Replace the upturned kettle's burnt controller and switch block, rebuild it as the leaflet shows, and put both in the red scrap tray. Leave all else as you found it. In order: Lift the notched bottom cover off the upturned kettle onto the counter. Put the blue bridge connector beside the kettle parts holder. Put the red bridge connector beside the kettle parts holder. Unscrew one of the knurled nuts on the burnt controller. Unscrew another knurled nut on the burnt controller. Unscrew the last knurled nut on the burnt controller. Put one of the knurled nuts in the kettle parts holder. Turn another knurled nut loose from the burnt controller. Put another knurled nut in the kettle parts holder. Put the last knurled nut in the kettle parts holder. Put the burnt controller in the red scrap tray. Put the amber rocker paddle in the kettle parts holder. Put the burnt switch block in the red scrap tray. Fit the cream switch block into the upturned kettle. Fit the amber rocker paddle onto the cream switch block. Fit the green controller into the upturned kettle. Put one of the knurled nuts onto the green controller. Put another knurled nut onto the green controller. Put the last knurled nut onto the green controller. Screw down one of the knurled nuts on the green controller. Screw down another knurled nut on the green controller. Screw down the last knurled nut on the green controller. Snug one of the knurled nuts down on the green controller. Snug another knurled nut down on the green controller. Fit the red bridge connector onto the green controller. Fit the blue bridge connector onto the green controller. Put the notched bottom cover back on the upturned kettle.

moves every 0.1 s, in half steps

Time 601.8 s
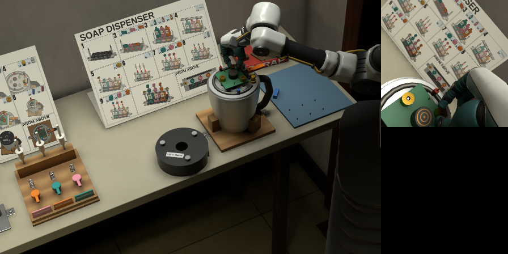C544 R503785605501600499429501570002t512535623i517559625m506545563r490543555l478542551e591772573

R504496501t509524490i502478491
R504494501t503508498i500492498
Rt500499500i499501500
Rt499497500i499503500
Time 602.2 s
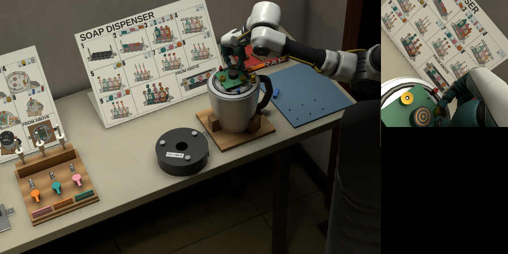C544 R503785606501600499429501571005t513533624i517562625m506545563r490543555l478542551e591771573

Rt500496500i500503500
Rt500497500
hold
Rt500497500i499500500m500500502r500499501l500499501
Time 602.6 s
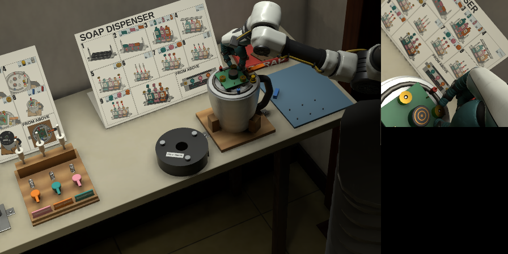C544 R504785606501600499429501571009t513530624i518564625m506545563r490543555l478541551e592771573

Rt501497500m500499505r500499502
R499496496t501498500
Ri499501500m500499505r500499505l501499505
Rt501500501m500500505
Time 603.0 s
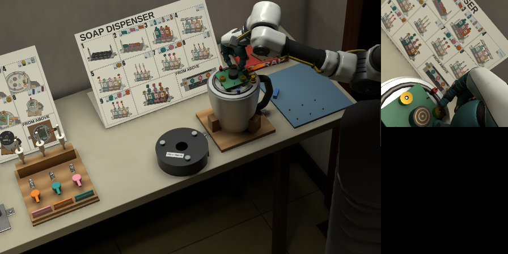C544 R504785606501600499429501571011t513528624i516565625m506543569r490541559l478540554e591771573

Rm500500505
Ri499501500m500500502r500500502
Rt501500500m500500502r500500502l500500502
R500486500500498500500
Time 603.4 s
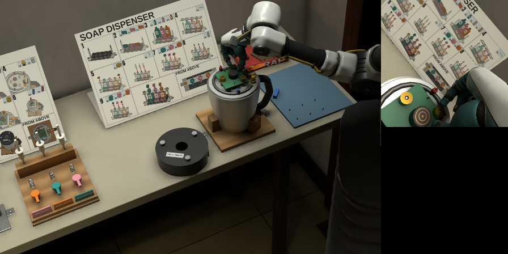C544 R504785606501600499429501571012t514528625i515566625m506543573r490541563l478540557e591771573

R501468507501492496500m500500502r500500502
R503462508503492494500r500500502l500500502
R501476504
R500492500500498500500r500500502
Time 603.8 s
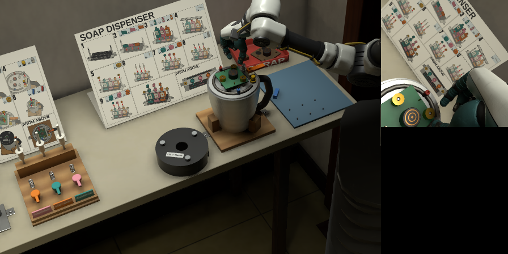C544 R504780607503600500427502568012t515528624i515566625m506543574r490541565l478540559e590769577

Rr500499501
hold
hold
R500496497
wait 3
Rt500499500i500502500
Rt500491502i500512502m499501512
